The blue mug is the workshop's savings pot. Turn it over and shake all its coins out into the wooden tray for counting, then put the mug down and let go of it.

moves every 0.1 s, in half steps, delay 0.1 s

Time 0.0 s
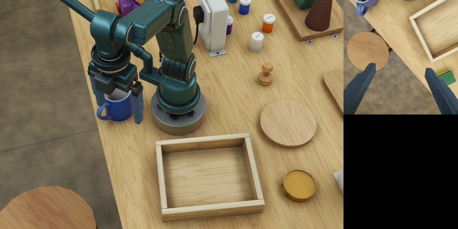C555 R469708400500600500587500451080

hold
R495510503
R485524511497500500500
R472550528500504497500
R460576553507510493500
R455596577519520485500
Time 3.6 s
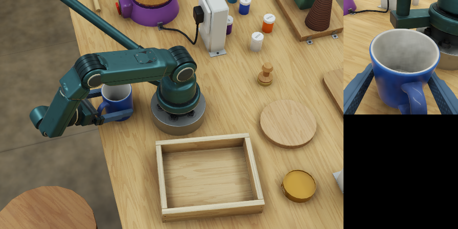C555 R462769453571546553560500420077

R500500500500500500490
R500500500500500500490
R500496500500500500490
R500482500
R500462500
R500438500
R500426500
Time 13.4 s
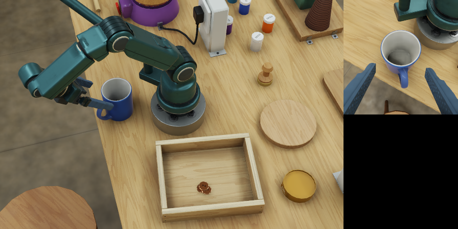C555 R448747440540583539566503425080

R482442449506486500500
R493468472
hold
hold
hold
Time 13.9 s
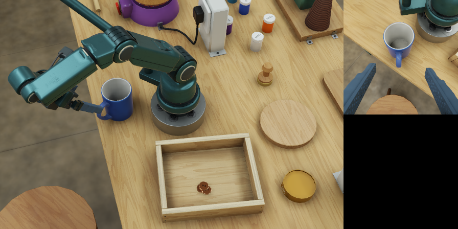C555 R445737431535583544572506431080

hold
hold
hold
hold
hold
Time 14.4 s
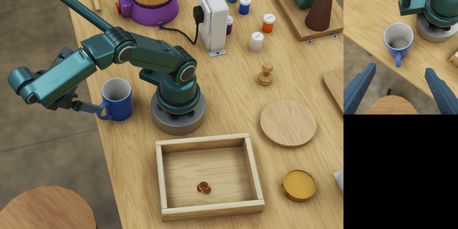C555 R445737431535583544572506431080

hold
hold
hold
hold
hold
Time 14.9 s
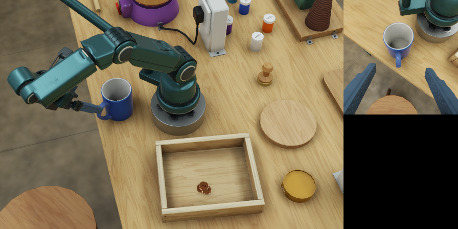C555 R445737431535583544572506431080

done
